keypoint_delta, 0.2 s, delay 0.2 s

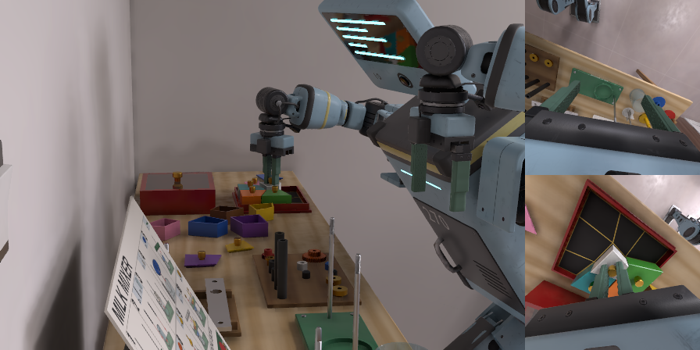R 27 470 2056, 0 100 0, 79 0 -62, 15. L 259 278 1137, 0 100 0, 27 0 -96, 110. Base. Camera 537, 0 22 98, 100 -1 0

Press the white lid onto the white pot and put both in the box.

R500510500512500491489500509 B500500500
